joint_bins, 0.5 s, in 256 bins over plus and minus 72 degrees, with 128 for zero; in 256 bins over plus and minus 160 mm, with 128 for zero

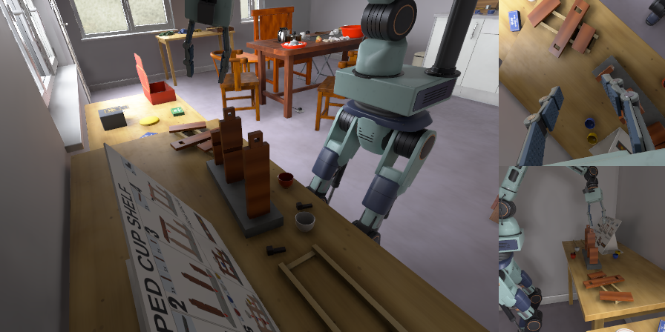R joints 7 23 4 93 -23 61 -46, 546 -127 301, 6 -32 -95, -79 56 -23, 67. Torso joints 382. Base. Camera 824 525 459, -43 -73 -54, -84 54 -5

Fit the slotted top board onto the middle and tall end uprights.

159 134 125 135 160 97 126 123 128 128 128 128
